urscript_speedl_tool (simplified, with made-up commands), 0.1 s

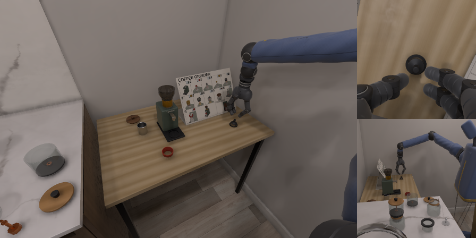R 355 543 772, -1 100 0, -67 0 74, 23, tips 0 -24 176, 15 22 178, -15 22 178. Base. Head -17 37. Camera 635, 0 61 80, 100 0 0

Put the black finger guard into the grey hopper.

speedl(in_tool([-0.007, 0.001, 0.020, 0.00, 0.00, 0.00]), a=5)
rq_move(216)
set_thumb([0.000, 0.000, 0.000])
set_index([0.000, 0.000, 0.000])
set_middle([0.000, 0.000, 0.000])
set_base([0.000, 0.000, 0.00])
set_head([0.00, 0.00])
